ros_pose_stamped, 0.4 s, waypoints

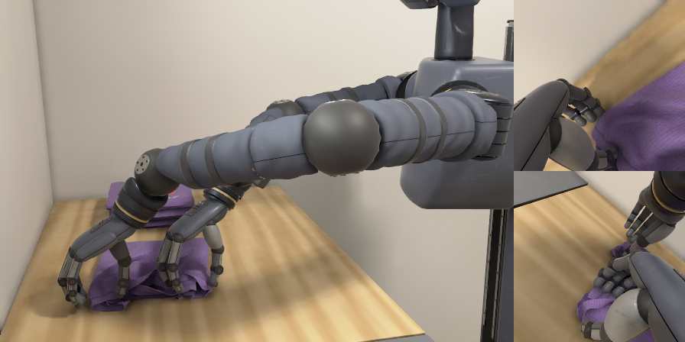R 517 286 824, -5 16 -99, 86 51 4, 45, tips 15 17 124, 21 77 125, 4 77 125, -13 78 122, -28 79 109. L 663 326 823, -1 0 -100, -98 -20 1, 44, tips 15 -18 124, 21 -77 126, 4 -76 125, -12 -77 121, -27 -78 110. Base. Camera 349 1184 1226, 7 -97 -23, -100 -7 -2
right_pose: {position: {x: 0.5165, y: 0.2856, z: 0.8236}, orientation: {x: -0.493, y: -0.866, z: -0.059, w: 0.063}}
right_gripper: {position: 0.0454}
right_thumb: {thumb_x: 0.0148, thumb_y: 0.0167, thumb_z: 0.1242}
right_index: {index_x: 0.0212, index_y: 0.0772, index_z: 0.1251}
right_middle: {middle_x: 0.0041, middle_y: 0.0770, middle_z: 0.1254}
right_ring: {ring_x: -0.0127, ring_y: 0.0781, ring_z: 0.1217}
right_little: {little_x: -0.0277, little_y: 0.0794, little_z: 0.1091}
left_pose: {position: {x: 0.6634, y: 0.3264, z: 0.8226}, orientation: {x: 0.776, y: -0.631, z: -0.001, w: 0.003}}
left_gripper: {position: 0.0437}
left_thumb: {thumb_x: 0.0149, thumb_y: -0.0176, thumb_z: 0.1243}
left_index: {index_x: 0.0210, index_y: -0.0765, index_z: 0.1257}
left_middle: {middle_x: 0.0038, middle_y: -0.0761, middle_z: 0.1251}
left_ring: {ring_x: -0.0122, ring_y: -0.0771, ring_z: 0.1213}
left_little: {little_x: -0.0275, little_y: -0.0783, little_z: 0.1096}
base: {forward: 0.0000, left: 0.0000, turn_left: 0.000}

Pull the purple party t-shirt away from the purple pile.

right_pose: {position: {x: 0.5177, y: 0.2864, z: 0.8212}, orientation: {x: -0.493, y: -0.866, z: -0.059, w: 0.063}}
right_gripper: {position: 0.0330}
right_thumb: {thumb_x: 0.0149, thumb_y: 0.0235, thumb_z: 0.1243}
right_index: {index_x: 0.0212, index_y: 0.0712, index_z: 0.1251}
right_middle: {middle_x: 0.0041, middle_y: 0.0699, middle_z: 0.1254}
right_ring: {ring_x: -0.0127, ring_y: 0.0711, ring_z: 0.1217}
right_little: {little_x: -0.0277, little_y: 0.0722, little_z: 0.1091}
left_pose: {position: {x: 0.6619, y: 0.3266, z: 0.8204}, orientation: {x: 0.776, y: -0.631, z: -0.002, w: 0.003}}
left_gripper: {position: 0.0301}
left_thumb: {thumb_x: 0.0149, thumb_y: -0.0244, thumb_z: 0.1243}
left_index: {index_x: 0.0210, index_y: -0.0679, index_z: 0.1257}
left_middle: {middle_x: 0.0038, middle_y: -0.0690, middle_z: 0.1251}
left_ring: {ring_x: -0.0122, ring_y: -0.0710, ring_z: 0.1213}
left_little: {little_x: -0.0275, little_y: -0.0744, little_z: 0.1096}
base: {forward: 0.0001, left: 0.0000, turn_left: 0.000}
